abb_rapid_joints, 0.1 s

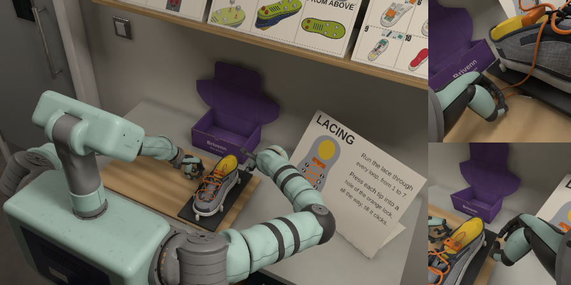R joints 66 46 -71 83 80 -43 77, 582 -85 151, -9 54 -84, 99 2 -10, 3, tips 15 28 91, 15 51 92, 5 36 62. L joints 57 36 -73 64 85 -32 29, 573 109 13, -11 -29 -95, -94 35 0, 0, tips 15 -33 91, 16 -42 92, 6 -36 56. Torso joints 358. Base. Camera -366 -492 1150, 66 37 -65, 49 -87 0
T_ROB_R: MoveAbsJ [66.0,46.3,-70.6,82.5,79.6,-43.2,77.3], vmax, fine, tool0;
T_ROB_R: g_MoveTo 3.4;
T_ROB_R: Set_thumb [14.7,27.8,90.7];
T_ROB_R: Set_index [14.9,51.0,92.3];
T_ROB_R: Set_middle [5.3,36.4,62.0];
T_ROB_L: MoveAbsJ [56.8,36.1,-73.0,63.7,84.7,-31.6,29.5], vmax, fine, tool0;
T_ROB_L: g_MoveTo 0.0;
T_ROB_L: Set_thumb [14.8,-32.6,90.6];
T_ROB_L: Set_index [16.1,-41.8,92.0];
T_ROB_L: Set_middle [5.7,-36.3,56.3];
Set_torso [358.1];
Set_base [0.0,0.0,0.0];

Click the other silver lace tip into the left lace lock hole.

T_ROB_R: MoveAbsJ [66.0,46.2,-70.6,82.4,79.7,-43.2,77.2], vmax, fine, tool0;
T_ROB_R: g_MoveTo 3.1;
T_ROB_R: Set_thumb [14.8,27.9,90.7];
T_ROB_R: Set_index [14.8,51.4,92.2];
T_ROB_R: Set_middle [5.3,36.3,62.1];
T_ROB_L: MoveAbsJ [56.2,37.3,-72.7,64.9,85.2,-31.6,29.0], vmax, fine, tool0;
T_ROB_L: Set_thumb [15.9,-41.6,85.5];
T_ROB_L: Set_index [18.1,-33.7,85.9];
T_ROB_L: Set_middle [5.6,-36.3,54.6];
Set_base [0.0,-0.1,0.0];
